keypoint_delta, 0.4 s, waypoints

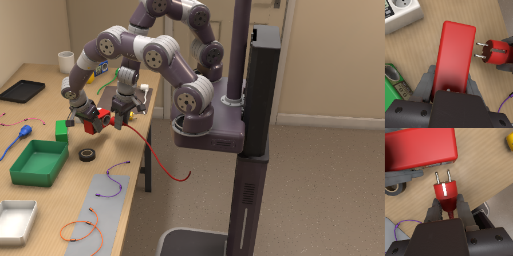R -237 873 1464, -17 98 11, 50 -1 86, 30. L -345 889 1464, 21 91 37, 86 1 -51, 49. Base. Camera 1766, 2 51 86, 100 -4 0

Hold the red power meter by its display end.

R498502502502499506493500490 L500496501492500505510500495 B500500500
